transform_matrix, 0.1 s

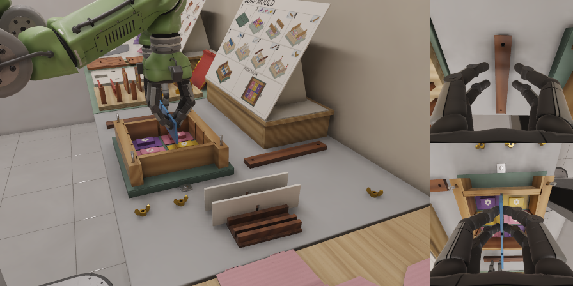R 420 -90 123, 0 0 -100, -100 1 0, 0, tips 19 -7 146, 18 7 146, -18 7 146, -18 -7 146. L 455 217 46, 0 0 -100, -1 -100 0, 43, tips 19 29 146, 18 -29 147, -18 -29 147, -18 29 147. Base. Camera 256 -749 407, 33 83 -45, 93 -38 -1
right matrix: -0.013 -1.000 0.004 0.420 -1.000 0.013 -0.002 -0.090 0.002 -0.004 -1.000 0.123; gripper: 0.000; thumb: 0.019 -0.007 0.146; index: 0.018 0.007 0.146; middle: -0.018 0.007 0.146; ring: -0.018 -0.007 0.146
left matrix: 1.000 -0.011 0.000 0.455 -0.011 -1.000 0.001 0.217 0.000 -0.001 -1.000 0.046; gripper: 0.043; thumb: 0.019 0.029 0.146; index: 0.018 -0.029 0.147; middle: -0.018 -0.029 0.147; ring: -0.018 0.029 0.147
base: 0.000 0.000 0.000

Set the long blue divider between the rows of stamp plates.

right matrix: -0.009 -1.000 0.000 0.419 -1.000 0.009 -0.005 -0.090 0.005 0.000 -1.000 0.122; thumb: 0.019 0.019 0.130; index: 0.018 -0.029 0.121; middle: -0.018 -0.030 0.120; ring: -0.018 0.029 0.121
left matrix: 1.000 -0.010 0.001 0.455 -0.010 -1.000 0.001 0.217 0.001 -0.001 -1.000 0.047
